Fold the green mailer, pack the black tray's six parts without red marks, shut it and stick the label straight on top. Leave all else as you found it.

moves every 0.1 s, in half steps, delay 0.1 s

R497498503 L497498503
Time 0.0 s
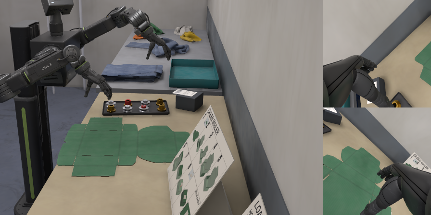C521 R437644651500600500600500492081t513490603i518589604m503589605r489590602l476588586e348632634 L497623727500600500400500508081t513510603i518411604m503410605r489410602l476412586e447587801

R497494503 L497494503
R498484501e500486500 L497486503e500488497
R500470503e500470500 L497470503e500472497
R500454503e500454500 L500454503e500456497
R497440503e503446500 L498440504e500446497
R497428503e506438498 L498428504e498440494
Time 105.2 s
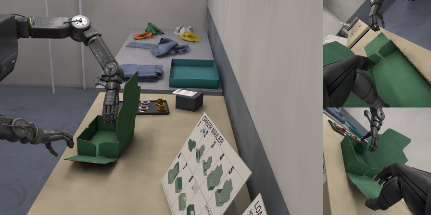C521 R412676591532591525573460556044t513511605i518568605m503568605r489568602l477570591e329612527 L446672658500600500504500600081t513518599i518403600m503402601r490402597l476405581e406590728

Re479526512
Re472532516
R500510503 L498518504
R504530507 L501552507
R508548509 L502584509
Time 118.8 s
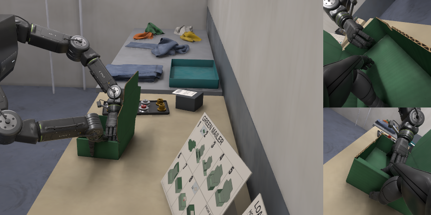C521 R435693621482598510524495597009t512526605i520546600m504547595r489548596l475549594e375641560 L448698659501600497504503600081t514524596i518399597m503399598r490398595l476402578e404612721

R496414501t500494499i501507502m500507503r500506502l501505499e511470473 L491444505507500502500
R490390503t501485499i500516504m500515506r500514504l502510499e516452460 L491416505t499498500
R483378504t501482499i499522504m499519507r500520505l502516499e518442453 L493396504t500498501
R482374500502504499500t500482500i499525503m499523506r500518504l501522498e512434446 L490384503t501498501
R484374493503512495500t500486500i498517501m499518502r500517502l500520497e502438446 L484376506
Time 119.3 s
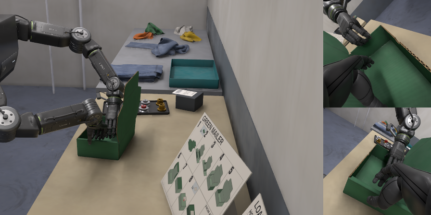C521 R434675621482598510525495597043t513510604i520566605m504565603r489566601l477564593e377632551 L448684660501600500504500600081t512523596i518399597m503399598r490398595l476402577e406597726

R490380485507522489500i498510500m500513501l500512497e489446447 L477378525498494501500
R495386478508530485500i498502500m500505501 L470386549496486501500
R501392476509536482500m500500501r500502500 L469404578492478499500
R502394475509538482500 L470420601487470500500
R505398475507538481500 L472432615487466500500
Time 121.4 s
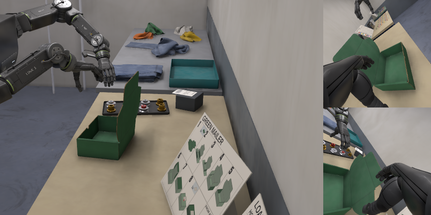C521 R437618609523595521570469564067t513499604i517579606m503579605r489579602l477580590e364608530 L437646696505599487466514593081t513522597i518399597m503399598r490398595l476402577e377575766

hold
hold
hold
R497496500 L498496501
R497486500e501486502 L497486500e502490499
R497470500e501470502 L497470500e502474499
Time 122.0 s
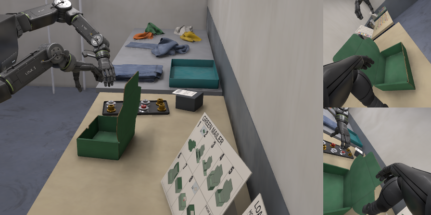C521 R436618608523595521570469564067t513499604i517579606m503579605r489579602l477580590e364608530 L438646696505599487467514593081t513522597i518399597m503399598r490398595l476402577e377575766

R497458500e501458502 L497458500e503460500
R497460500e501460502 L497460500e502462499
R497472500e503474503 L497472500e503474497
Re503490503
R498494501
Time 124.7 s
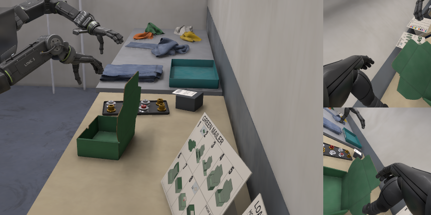C521 R436611609523595521570469564067t513499604i517579606m503579605r489579602l477580590e364601530 L442608703540589477428546553081t513522597i518399597m503399598r490398595l476402577e355568777

L439520505512506529500e480506507
L449514498508508522500e485504504
L463508497504506515500e491502502
L479504497504504507500e497498500
hold
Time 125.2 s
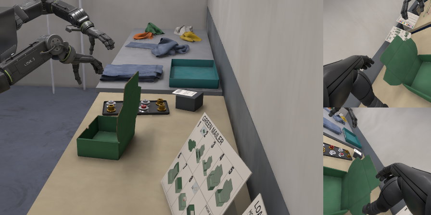C521 R436611609524595521570469564067t513499604i517579606m503579605r489579602l477580590e364601530 L433611704525595481425532557081t513522597i518399597m503399598r490398595l476402577e351569778

hold
hold
hold
hold
B502506502
B506518506
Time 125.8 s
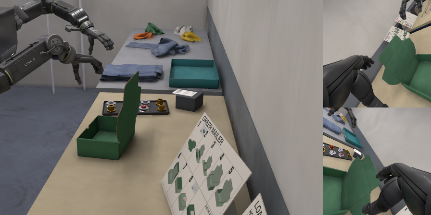C521 R437611609524595521570468564067t513499604i517579606m503579605r489579602l477580590e365601531 L432611704525595482424531558081t513522597i518399597m503399598r490398595l476402577e351569779

B510531511
B513543515
B516552518
B518556519
B518557520
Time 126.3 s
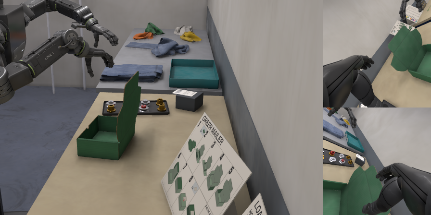C521 R445611641522595522566469568067t513499604i517579606m503579605r489579602l477580590e378602558 L436612736526595483421531553081t513522597i518399597m503399598r490398595l476402577e350569805

B517555519
B515548517
L496496495500500500500 B512538514
B508527510
L497496490 B504514505
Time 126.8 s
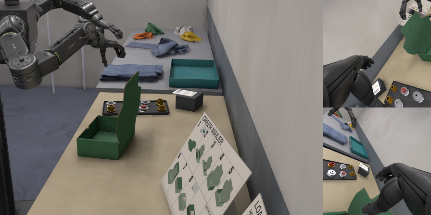C521 R452611673521595523562469572067t513499604i517579606m503579605r489579602l477580590e389601585 L436612767527595484418531548081t513522597i518399597m503399598r490398595l476402577e347569830

hold
hold
hold
hold
hold
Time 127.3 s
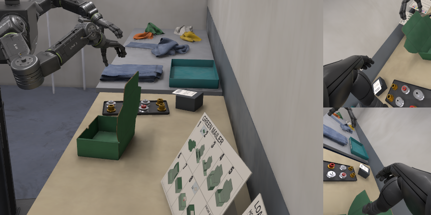C521 R452611672521595524562468572067t513499604i517579606m503579605r489579602l477580590e389601586 L436611766527595484418531548081t513522597i518399597m503399598r490398595l476402577e347569831

hold
hold
hold
hold
hold
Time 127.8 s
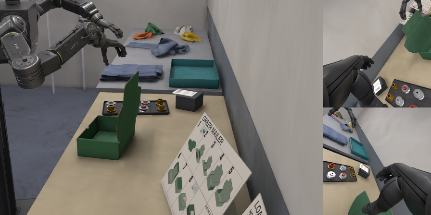C521 R452611673521595524562469572067t513499604i517579606m503579605r489579602l477580590e389601587 L436611767527595484418531548081t513522597i518399597m503399598r490398595l476402577e347569831

hold
R491526539498506504500t500503501m500499500r500499500l500499500 L530534501502492506500m500501501r500501501l500501501e542498494
R485550575494512508500t500507501i500496500m500495500r500495500l500496502 L561568501505482512500t500494504i500506504m500507504r500507504l500506505e579500486
R480570606492518509500t500506500l500497501 L587598500506476516500t500488507i500511507m500512507r500513507l500511508e612504474
R481576618492520512500i500496500m500495500r500495500l500496501e577578600 L598608498505474519500i500511507m500512506r500512506l500510508e624512464
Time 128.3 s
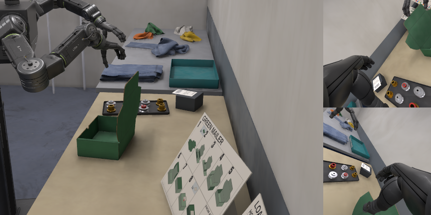C521 R450618682518596520567473569058t513505605i517575606m503576605r489575602l477577591e396609594 L444620767522597488413525543081t513517600i518404600m503405602r490405599l476407582e357568829

R478576620492520512500t500499500i500501500m500499500l500497501e574552600 L599610500505472519500i500512505m500512503r500511503l501510506e624518455
R473574620492520512500t500507500i500496500m500497500e575528599 L595608498507472518500t500491502i500513503m500512501r500510501l501507504e622524447
R470574619492520509500t500501500i500499500m500498500e577510600 L595608498506472516500t500489501i500510501m500505500r500505500l500506503e619532439
R473576620492520509500t500505500i500498500e576500606 L597608497507472515500m500504500r500505500l500503502e615538429
R474578618491520511500t500498500i500499500e573492614 L598610498507472518500t500493502i500506500m500505500l500502501
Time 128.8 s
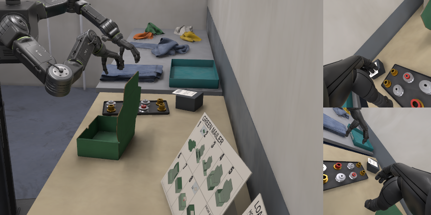C521 R445634706512599512578483560052t513508605i517573606m503572605r489573602l477574592e411616615 L464643768510599495404511526069t513501604i518421605m503419605r490418602l477419589e381573819

R477580619491520511500e568484621 L597612500509474516500t500499500i499500500m500502500
R477580619492520512500e562478626 L584618500506476513500i500499500
R476580617492518512500e554470632 L566626497505480509500
R476580617492518512500e543466639 L540634498504486505500
R478582613491518511500e532464640 L520632499
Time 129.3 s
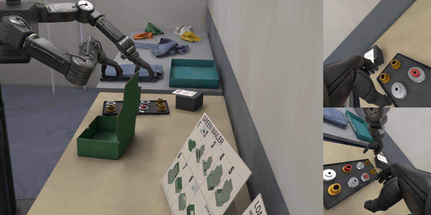C521 R441651731505600504587494549052t513507605i517572606m503572605r489573602l477574592e424612641 L480667768500600499401500511066t513500604i518421605m503421605r490420602l477420590e399585802

R479594599492518509500e519470631 L506598500
R483608579495514507500e502490614 L500556500
R490622550497510505500e485520578 L499520498502500499500
R494626524e475542548
R497594505
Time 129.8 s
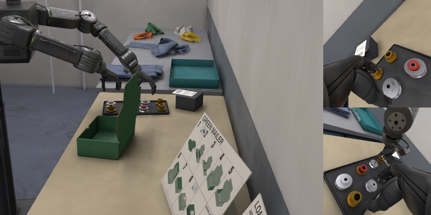C521 R438673746500600499591500541053t513507605i517572606m503572605r489573602l477574592e424612662 L481680768500600500401500510066t513500604i518421605m503421605r490420602l477420590e401593797

R497554497
hold
L496498498
hold
hold
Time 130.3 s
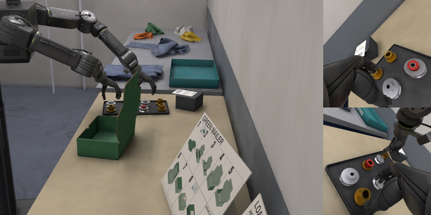C521 R438680746500600500591500541053t513507605i517572606m503572605r489573602l477574592e422615663 L481680768500600500401500510066t513500604i518421605m503421605r490420602l477420590e401594797

hold
hold
R500498497 L498498494
hold
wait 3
R497524497 L497524500
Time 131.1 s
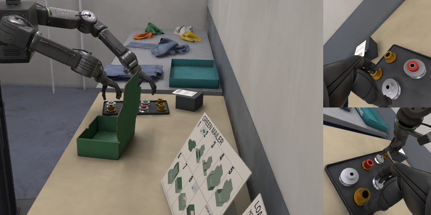C521 R438680746500600500591500541053t513507605i517572606m503572605r489573602l477574592e422615663 L481680768500600500401500510066t513500604i518421605m503421605r490420602l477420590e401594797

R497550497 L497552500
R497570497 L497574500
R497572497 L499576498
R497552497e485522510 L497554500
R497528497502500499500 L497528497
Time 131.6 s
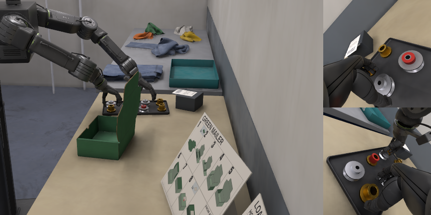C521 R438692746500600499591501541053t513507605i517572606m503572605r489573602l477574592e418621665 L481693768500600500401500510066t513500604i518421605m503421605r490420602l477420590e402603791

hold
R499502498
hold
L496498498
Rt500505500i500495500m500494500r500494500l500495500 Lt500494500i500505500m500505500r500506500l500511502
Rt500511500i500490500m500489500r500489500l500489500 Lt500488500i500511500m500511500r500511500l500517502
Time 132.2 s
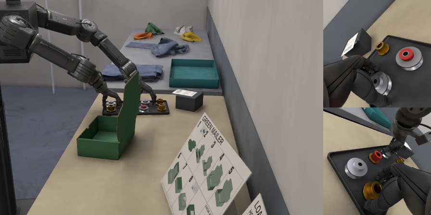C521 R438693746500600500591500541052t513507605i517572606m503572605r489572602l477574592e418621665 L481694768500600500401500510066t513500604i518421605m503421605r490421602l477420590e402604791

Rt500511500i500489500m500488500r500488500l500489500 Lt500487500i500512500m500512500r500512500l500516501
Rt500511500i500488500m500487500r500488500l500490500 Lt500488500i500512500m500512500r500512500l500505500
Rt500510500i500488500m500489500r500489500l500489500 Lt499500500i500502500m500503500r500505500l500498500
Rt500499500i500493500m500494500r500495500l500496500 Lt500490499i500504499
Rt500506498i500496498m500498498r500495500l500495500 Lt501477496i500509499m500503499
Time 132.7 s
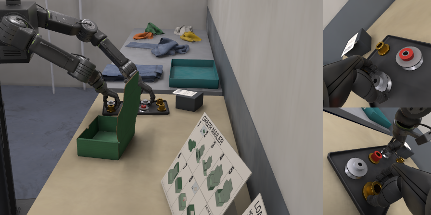C521 R438693746500600500591500541026t513518605i518557606m503556607r489554602l477556592e418621665 L481694768500600500401500510045t513491605i518433606m503433606r490436602l477435592e402604791

Rt501519494i500492496m500497497 Lt503469493i499513498m500506498
Rt503531489i500488495m500495497 Lt502473493i499514498
Rt503530489i499485495m500493497 Lt502472492i499519496m501513497r500504500l500504500
Rt502524492m501491497l500499500 Li499520496
R499498498500498500500t502518495i499487497m501492498 L496498498500498500500
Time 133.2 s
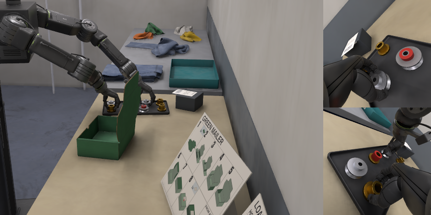C521 R438693746500600500591500541024t513521604i518558605m503557605r489551602l477553592e418621665 L481694768500600500401500510042t513486604i518432605m503431605r490437602l477436592e402604791

R499486498 L496486498r500504499
R497464497500500500500 L496464498500500500500
R500438482502498499500t501519494 L485436497500504497500
R506416451503494495500e534454435 L463410497498510494500t502470491
R512402422506488492500t501521494i499486496e538442402 L444390495497516490500
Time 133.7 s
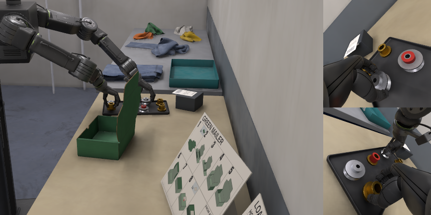C521 R438687745501600500591499542024t513520604i518558606m503557606r489551602l477553592e421617660 L480688768501600500401501511042t513487605i518433605m503432605r490439602l477437592e400599797

R514396405508484491500t501523492i499485495m501491496e534434382 L432380494495518488500
R514394399508484491500t502526491i499483495m501490496e524432373 L427378494494520487500
R515394396506484492500t502527490i499482494e512428372 L425380495494520487500
R515394396506484492500e500428372 L426380497494520487500
R516394398506482492500i498483494e488424371 L426382497495520488500
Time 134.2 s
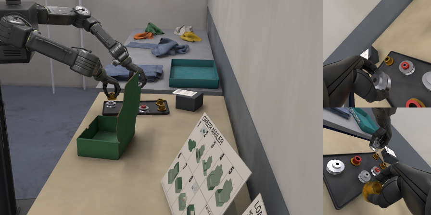C521 R442667726507600506586491551024t513521604i519557606m503557606r489551602l477553592e426604635 L468665768510599497403510523042t514487605i518433605m503432605r490439602l477438592e386586815

R516394398507482489500e476422372 L426382497495520488500e426436552
R516394398507482489500e464422373 L425382495495520488500e425438547
R515394396507484489500e450424375 L425382495495520488500
R515394396508484491500e436426381 L427382494495520488500
R516394398508484491500e425430386 L428382495495520488500t500471491r500502500
